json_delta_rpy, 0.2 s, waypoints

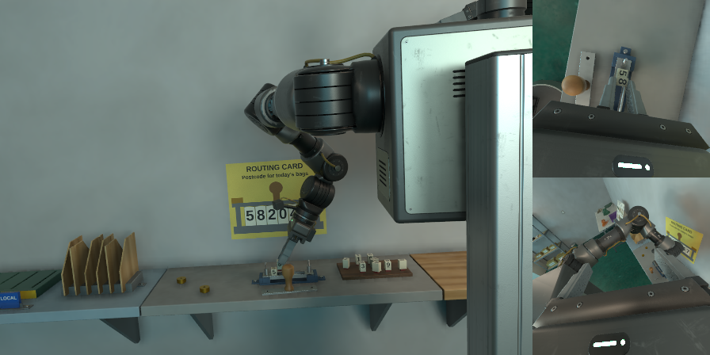R 320 36 589, 7 95 -29, 98 -13 -18, 110. L 505 389 66, -5 50 -86, 100 9 -1, 19. Base. Camera -656 280 451, 98 12 -13, 11 -99 -7

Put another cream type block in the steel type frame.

{"right": {"position": {"x": -0.1, "y": 0.0, "z": 0.0}}, "left": {"position": {"x": 0.1, "y": 0.0, "z": -5.1}, "rotation": {"roll": -0.1, "pitch": -0.2, "yaw": -0.2}, "grip": 0.11}}
